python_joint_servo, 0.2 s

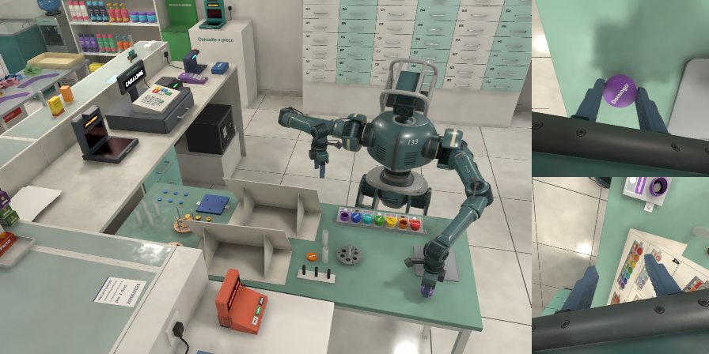R joints 136 78 -110 132 -66 102 -73, 292 -299 235, -1 1 -100, 78 62 0, 64. L joints 93 25 -114 52 -73 74 -68, 611 245 40, 0 1 -100, -100 2 0, 43. Torso joints 423. Base. Camera 1735 195 1335, -71 -38 -60, -43 90 -6
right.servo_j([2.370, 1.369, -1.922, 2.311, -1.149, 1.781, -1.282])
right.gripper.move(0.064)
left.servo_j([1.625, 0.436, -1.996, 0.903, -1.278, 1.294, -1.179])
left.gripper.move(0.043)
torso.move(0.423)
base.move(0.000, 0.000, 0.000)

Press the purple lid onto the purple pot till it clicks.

right.servo_j([2.367, 1.372, -1.925, 2.313, -1.154, 1.778, -1.284])
left.servo_j([1.729, 0.545, -2.026, 1.189, -1.301, 1.287, -1.169])
left.gripper.move(0.030)
torso.move(0.425)
